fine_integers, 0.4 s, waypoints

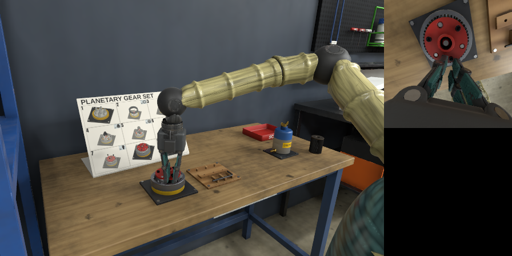R 694 -9 81, 1 0 -100, -64 -77 -1, 14. Base. Camera 66 376 473, 77 -56 -31, -58 -81 3
69422,-899,8137,-29513,10655,-105,1397,0,0,0

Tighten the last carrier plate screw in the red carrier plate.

69018,-2589,8099,-31354,-2227,-104,1397,12,3,3
